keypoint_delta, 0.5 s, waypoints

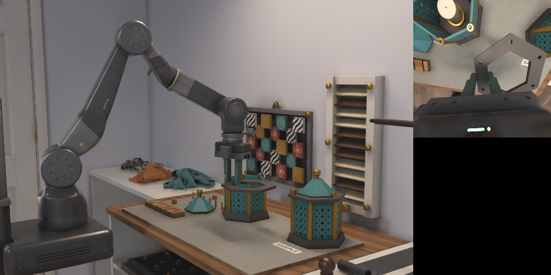R 78 333 1574, 0 100 -1, 76 0 -65, 27. Base. Camera 1325, 0 12 99, 100 1 0

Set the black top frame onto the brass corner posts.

R528462693513499502489499502 B500500500
